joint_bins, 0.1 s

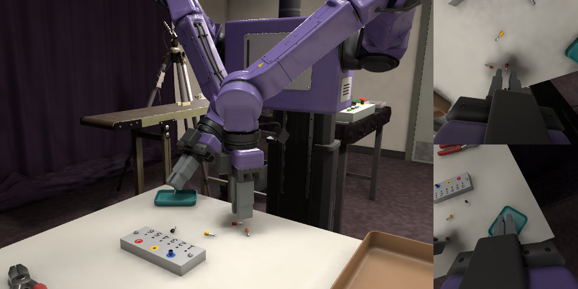R joints 127 -6 36 120 41 69 -50, 477 -73 845, 69 -19 -70, -26 -97 0, 6. L joints 117 16 40 95 -43 -61 32, 499 105 832, -2 2 -100, -64 -77 0, 18. Torso joints 715. Camera 1063 414 1113, -82 -53 -24, -54 84 0

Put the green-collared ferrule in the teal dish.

127 128 128 128 128 128 128 13 126 128 128 128 126 129 129 48 128
